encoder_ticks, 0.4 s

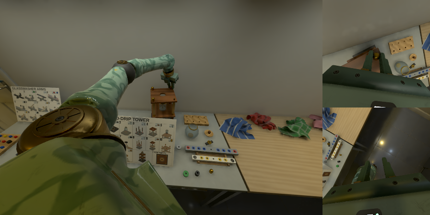R joints 62 91 -24 129 141 -123 83, 335 -396 502, 38 0 -92, 0 -100 0, 34. L joints 91 57 -94 51 110 -77 34, 582 567 310, 33 10 -94, 30 -95 1, 19. Torso joints 457. Base. Head 51 40. Camera 85 66 704, 48 59 -65, 78 -63 0
2755,3084,1770,3521,3656,647,2988,34,3079,2697,979,2631,3302,1175,2438,19,457,0,0,2048,2630,2506

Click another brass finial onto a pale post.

2757,3069,1775,3519,3664,625,3007,34,3061,2682,983,2599,3306,1189,2415,0,456,0,0,2048,2630,2506
